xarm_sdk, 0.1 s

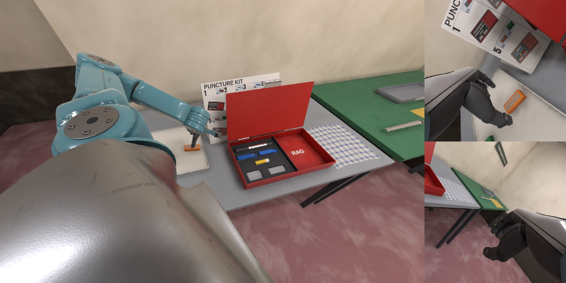R 540 -251 174, 34 3 -94, 94 9 34, 37, tips 15 21 124, 21 73 125, 4 73 125. L 270 485 99, -22 12 -97, -49 -87 0, 52, tips 15 -1 124, 15 -92 126, 7 -43 74. Base. Head 57 49. Camera 103 66 581, 36 55 -75, 84 -54 0
right.set_servo_cartesian([539.8, -251.4, 174.4, 160.0, -0.1, 95.7])
right.set_gripper_position(327)
right.move_thumb(15.3, 20.8, 123.9)
right.move_index(21.0, 72.9, 125.1)
right.move_middle(4.2, 72.5, 125.1)
left.set_servo_cartesian([270.0, 484.5, 98.7, -180.0, 14.3, -29.1])
left.set_gripper_position(458)
left.move_thumb(15.3, -1.2, 124.3)
left.move_index(15.3, -92.4, 125.5)
left.move_middle(6.6, -43.4, 73.7)
base.move(0.0, 0.0, 0.0)
head.move(57.0, 48.9)

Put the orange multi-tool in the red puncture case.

right.set_servo_cartesian([540.1, -251.5, 174.2, 160.0, 0.0, 95.7])
right.set_gripper_position(329)
right.move_thumb(15.4, 20.6, 123.9)
right.move_index(21.0, 73.1, 125.1)
right.move_middle(4.2, 72.7, 125.1)
left.set_servo_cartesian([263.9, 498.9, 75.5, -179.8, 14.6, -28.7])
left.set_gripper_position(460)
left.move_thumb(14.9, -0.4, 124.2)
left.move_index(15.2, -92.8, 125.5)
left.move_middle(6.6, -43.7, 73.4)
base.move(0.1, -0.3, 0.0)
head.move(56.9, 48.9)
